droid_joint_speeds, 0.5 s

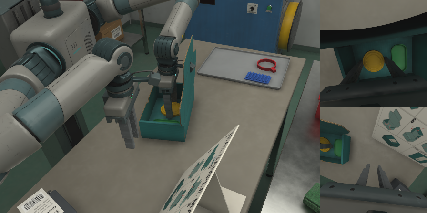R joints 116 70 -93 130 -70 100 -120, 419 -360 1021, 0 0 -100, 2 -100 0, 30. L joints 105 10 -108 115 97 -70 101, 456 -39 868, 0 0 -100, -1 -100 0, 82. Torso joints 619. Base. Camera 671 -864 1580, -23 74 -64, 97 22 -10

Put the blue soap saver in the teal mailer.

[0.00, 0.00, 0.00, 0.00, 0.00, 0.00, 0.00, 0.77, 0.03, 0.00, 0.02, 0.00, 0.02, -0.02, 0.00, 0.20, 0.000, 0.000, 0.000, 0.000]
